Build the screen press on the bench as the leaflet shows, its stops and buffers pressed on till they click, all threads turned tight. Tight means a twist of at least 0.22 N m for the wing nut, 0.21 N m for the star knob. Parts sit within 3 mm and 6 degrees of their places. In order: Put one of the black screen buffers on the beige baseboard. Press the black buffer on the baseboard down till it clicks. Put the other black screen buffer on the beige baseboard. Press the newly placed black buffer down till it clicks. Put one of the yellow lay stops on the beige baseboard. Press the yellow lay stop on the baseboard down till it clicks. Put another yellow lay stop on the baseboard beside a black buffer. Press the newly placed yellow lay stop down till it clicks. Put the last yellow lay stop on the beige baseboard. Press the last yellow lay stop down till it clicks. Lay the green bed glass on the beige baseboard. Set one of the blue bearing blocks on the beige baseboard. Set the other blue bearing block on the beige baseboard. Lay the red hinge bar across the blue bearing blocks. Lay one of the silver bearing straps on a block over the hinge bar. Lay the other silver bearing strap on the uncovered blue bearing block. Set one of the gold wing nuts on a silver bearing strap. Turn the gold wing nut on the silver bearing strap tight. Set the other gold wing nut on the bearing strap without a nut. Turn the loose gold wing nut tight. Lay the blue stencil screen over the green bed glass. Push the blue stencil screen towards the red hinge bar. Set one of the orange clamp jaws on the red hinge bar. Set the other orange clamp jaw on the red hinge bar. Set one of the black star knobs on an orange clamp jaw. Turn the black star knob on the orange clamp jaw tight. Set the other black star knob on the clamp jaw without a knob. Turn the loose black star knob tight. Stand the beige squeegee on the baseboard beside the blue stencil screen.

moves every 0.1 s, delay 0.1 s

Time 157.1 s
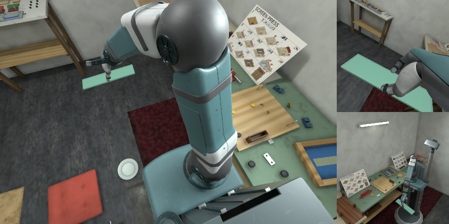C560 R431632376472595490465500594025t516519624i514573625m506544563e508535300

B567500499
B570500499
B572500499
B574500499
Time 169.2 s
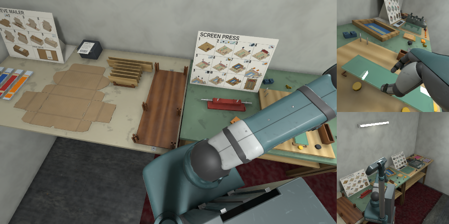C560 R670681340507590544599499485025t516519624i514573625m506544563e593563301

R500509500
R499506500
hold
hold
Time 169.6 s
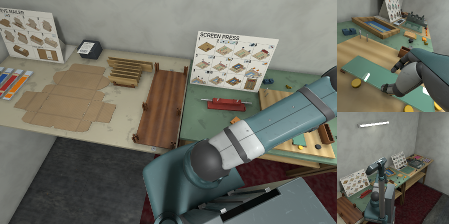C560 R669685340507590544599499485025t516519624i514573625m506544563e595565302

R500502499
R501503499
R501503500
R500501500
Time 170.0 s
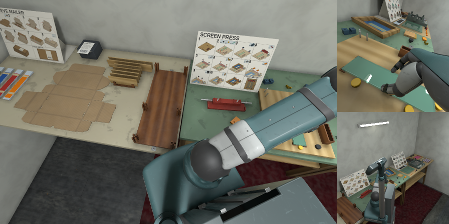C560 R670686340508590544599499485025t516519624i514573625m506544563e595566302

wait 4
R500501500t501525493i504475493m500501500
Rt500511498i503490498m500500504
Rt499495500i501507501m500501507
Rt499489500i501513500m500501508
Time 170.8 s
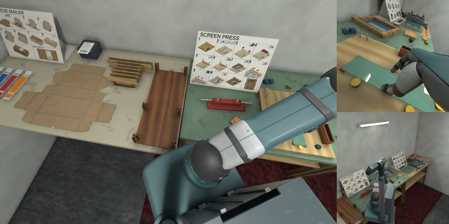C560 R670686340507590544599499485025t516519624i514573625m506544564e595566302

Rt499487500i500515500m500500506
Rt500491500i500509500m500499505
Ri500502500
hold
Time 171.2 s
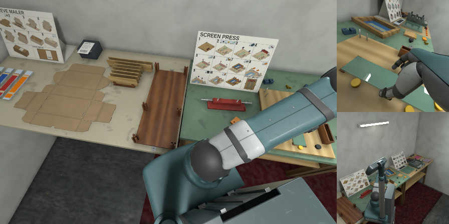C560 R670686340508589544599499485043t515508624i515587625m506544573e595566302

hold
Rt500501500
R499498498
R499494495500500500500
R499490493500501500500
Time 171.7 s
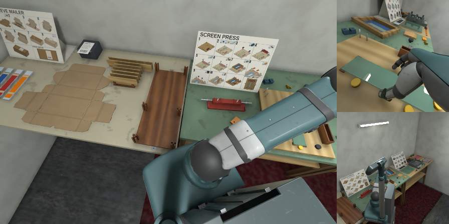C560 R669685340508590544599499485043t516507624i515586625m506544574e595565302

R499489492500501500500
R499491494
R499496497
hold
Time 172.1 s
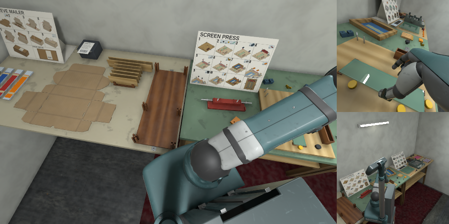C560 R669681337508590544599499484043t516507624i515586625m506544574e593562300

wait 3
R500501500500500500500
R501501500
hold
R501501500
hold
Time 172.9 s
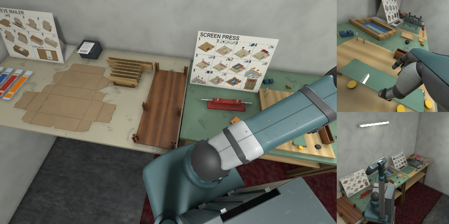C560 R669681337508590543599499484043t516507624i515586625m506544574e593562300

hold
R500498505500499500500t500498500i500502500
R500494513500497500500
R501495527499494500500
R502498540498492500500
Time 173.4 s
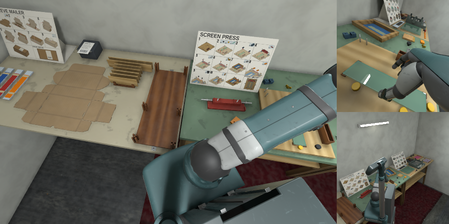C560 R670679341507590543599499486045t515506624i515588625m506544574e592561301

R503500550498490500500
R503501554498490500500
R502501554498490500500
R502502554498491500500
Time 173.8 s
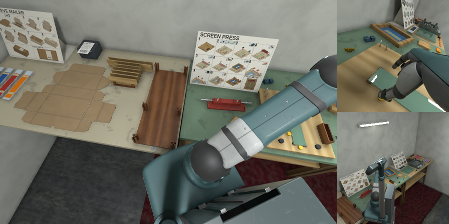C560 R671679361501591541600499500045t515506624i515588625m506544574e592565308

R502503554498491500500
R502504554499491500500
R502504554499491500500
R501504554499492500500
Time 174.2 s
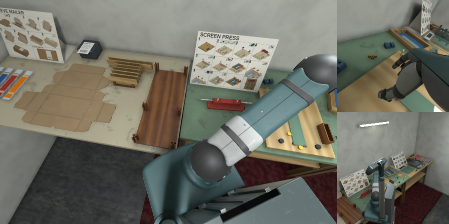C560 R671680383495592538599500514045t515506624i515588625m506544574e592573318

R501505552499492500500
R502506548499493499500
R502507538499494499500
R501507526499496499500
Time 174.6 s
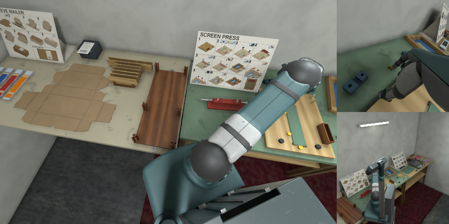C560 R672682404491593535597500524045t515506624i515588625m506544574e592586327

R500504513
R499502505
hold
hold
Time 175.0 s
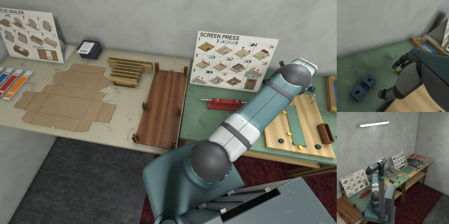C560 R672683409490594534596500527045t515506624i515588625m506544574e593592330

R494499499505504501500
R487498497510508501500
R480499496515511502500
R477504495517512503500
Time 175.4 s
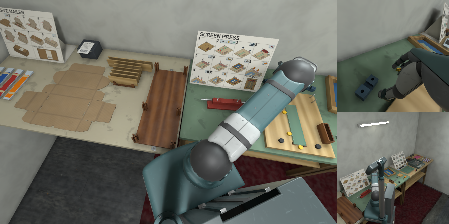C560 R669682408493590543598499520045t515506624i515588625m506544574e591588329

R480507496515511503500
R485509498511507502500
R491506500506504501500
R496504500
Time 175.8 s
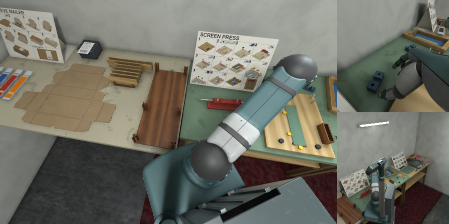C560 R662684408497579561600500506045t515506624i515588625m506544574e589583329

hold
hold
R499505509500499500500
R499509516500498500500
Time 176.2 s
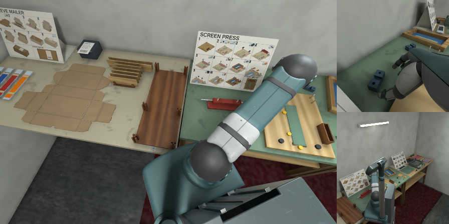C560 R661684408497579561600500506045t515506624i515588625m506544574e589583330

R499512518
R499513515500498500500
R498512512
R499511509500499500500
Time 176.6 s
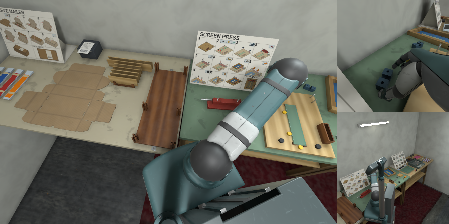C560 R660689415495579561600500509045t515506624i515588625m506544574e589589333

R500508505
hold
hold
hold
Rt500505500i500495500
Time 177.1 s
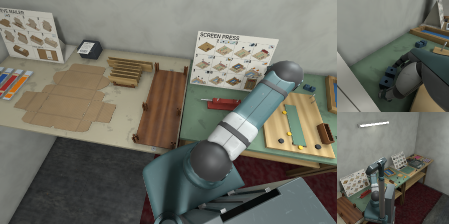C560 R660691417494579561600500509045t515506624i515588625m506544574e589593334

hold
Ri500495500
Rt500504500i500495500
Rt500504500i500495500
Ri500495500
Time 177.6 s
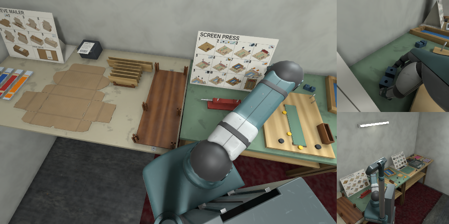C560 R660691417494579561600500509037t516511624i515582625m506544574e589593334

Rt500499500i500499500
Rt500503500i500496500m500500499
Rt500508499i500492499m500500497
Rt500511499i501490499
Rm500500497
Rt500512499i501489499m500500497
Rm500500497
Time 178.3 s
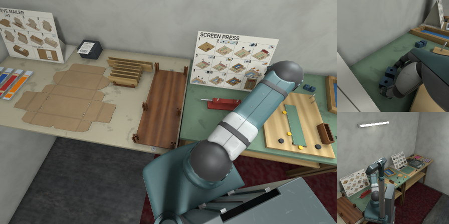C560 R660691417494579561600500509034t515513624i515579625m506544571e589593334

Rm500500497
Rt501511499m500500497
R500495500
R500486500m500500497
R498475498
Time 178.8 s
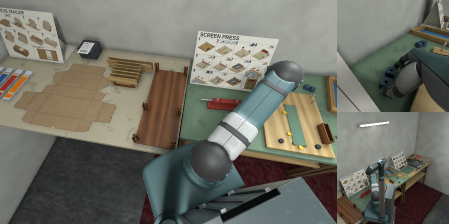C560 R660691416494579561600500509034t515513624i515579625m506544567e589592334

R494468494m500500497
R488464487
R481463479
R475464474m500501499
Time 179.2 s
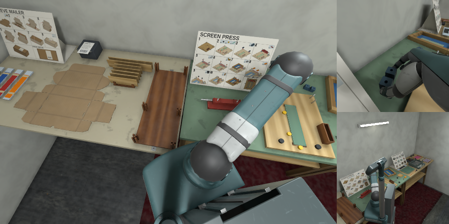C560 R658678414495579561600500509034t515513624i515579625m506544564e586580331

R471466471
R470469469
R469471468499500501500
R467473467
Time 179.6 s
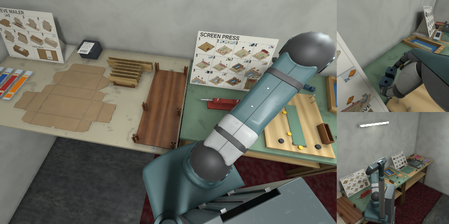C560 R647664402495579561600499509034t515513624i515579625m506545563e578561322

R466476466500500501500
R466481466
R466487466500500501500
R471496471
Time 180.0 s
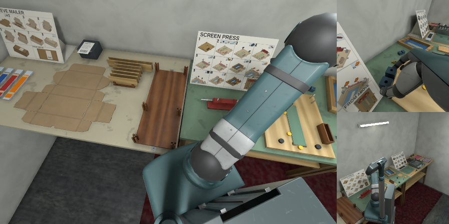C560 R634653387495579561600500508034t515513624i515579625m506545563e568547312

R480507481
R489512491
R496509497
R499503499500500500500
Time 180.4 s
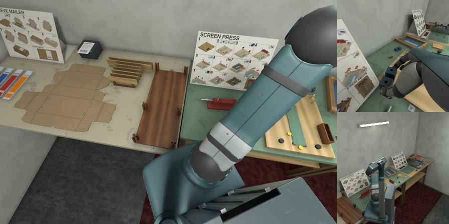C560 R625654378495579561600500507034t515513624i515579625m506545563e564542308

hold
hold
R499501501 B500500502
B500500508
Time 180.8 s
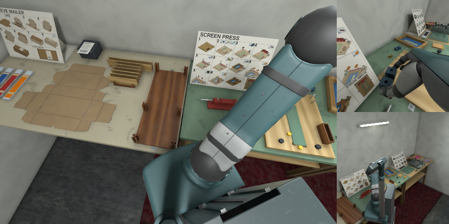C560 R625655378495579561600500507034t515513624i515579625m506545563e564543308

B500500518
B500500529
B500500539
B500500547
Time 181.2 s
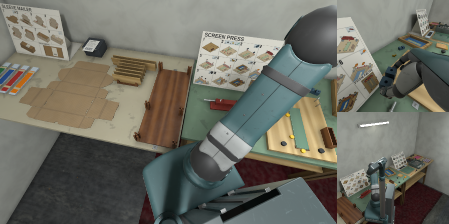C560 R625655378495579561600500507034t515513624i515579625m506545563e564542308

R499501500 B500500555
R499501501 B500500563
B500500569
B500500575
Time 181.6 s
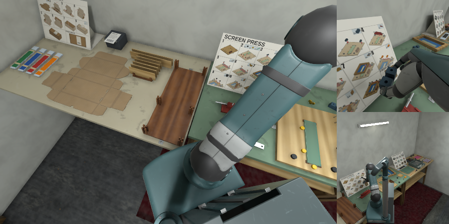C560 R625655378495579561600500507034t515513624i515579625m506545563e564543308

B500500579
R499500500500500500500 B500500582
B500500584
B500500585
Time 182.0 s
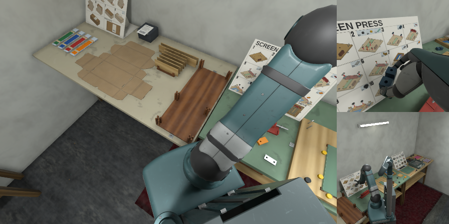C560 R624654378495579561600500508034t515513624i515579625m506545563e563542308

B500500585
B500500583
B500500579
R500501500 B500500575
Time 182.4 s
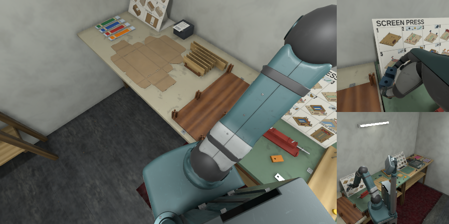C560 R624654378495579561600500508034t515513624i515579625m506545563e563542308

B500500570
B500500565
R500501500 B500500557
B500500549
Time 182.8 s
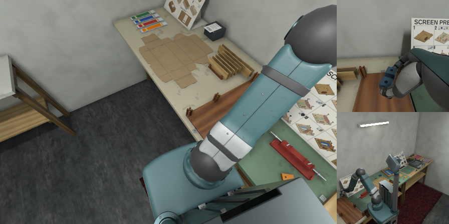C560 R624654378495579561600500508034t515513624i515579625m506545563e563542308

B500500539
R500501500 B500500530
B500500521
R501501499 B500500511
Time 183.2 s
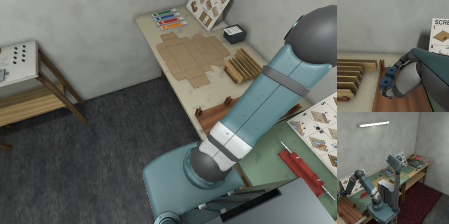C560 R625654378495579561600500508034t515513624i515579625m506545563e564542308

hold
hold
B500500500
B499500500
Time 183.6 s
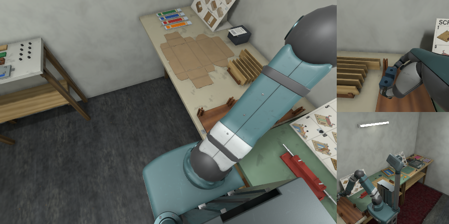C560 R625655378495579561600500507034t515513624i515579625m506545563e564543308

B495500500
B490500500
B484500500
B479500500
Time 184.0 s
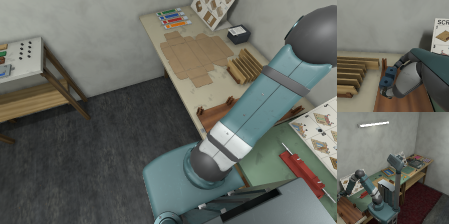C560 R625655378495579561600500507034t515513624i515579625m506545563e563543308

B473500501
B468500501
B464500501
B460500501
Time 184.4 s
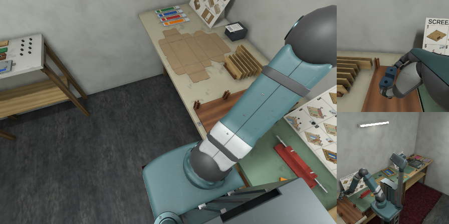C560 R625655378495579561600500507034t515513624i515579625m506545563e563543309

B455500501
B450500501
B446500501
B442500501
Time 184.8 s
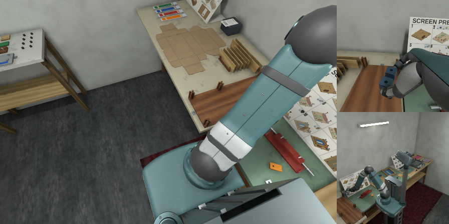C560 R625655378495579561600500507034t515513624i515579625m506545563e563543310

B439500501
B435500501
B433500501
B430500501
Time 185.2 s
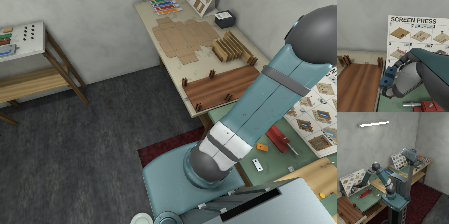C560 R625655378495579561600500507034t515513624i515579625m506545563e562543311

B428500501
B426500502
B424500502
B423500502
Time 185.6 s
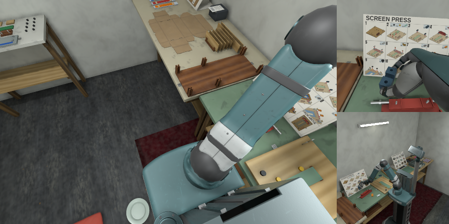C560 R625655378495579561600500507034t515513624i515579625m506545563e562543311

B422500501
B422500501
B422500502
B422500502
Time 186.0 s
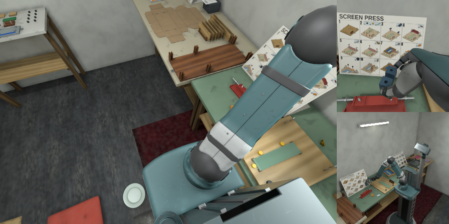C560 R625654378495579561600500507034t515513624i515579625m506545563e562543312

R500501500 B423500502
B423500501
B425500501
B427500501
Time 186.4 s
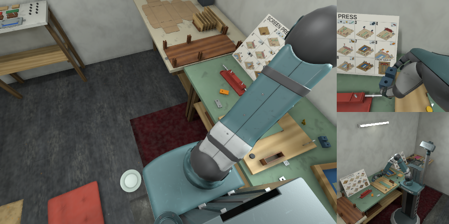C560 R625654378495579561600500507034t515513624i515579625m506545563e562543312

B430500502
B432500502
B434500501
B437500501
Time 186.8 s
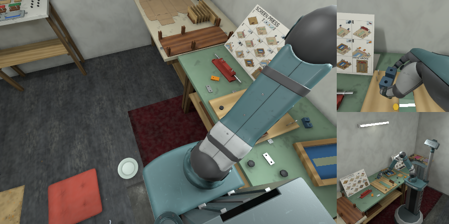C560 R625654378495579561600500507034t515513624i515579625m506545563e562543311

B441500501
B445500501
B449500501
B453500501
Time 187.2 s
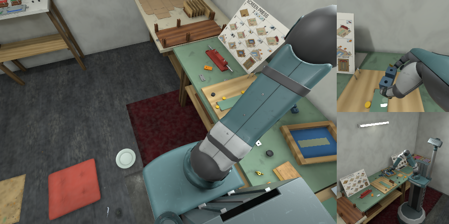C560 R625654378495579561600500507034t515513624i515579625m506545563e563543310

B457500501
B462500501
B466500501
B472500500
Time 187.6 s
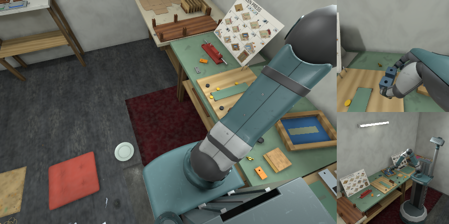C560 R625654378495579561600500507034t515513624i515579625m506545563e563543310

B477500500
B482500500
B487500500
B493500500
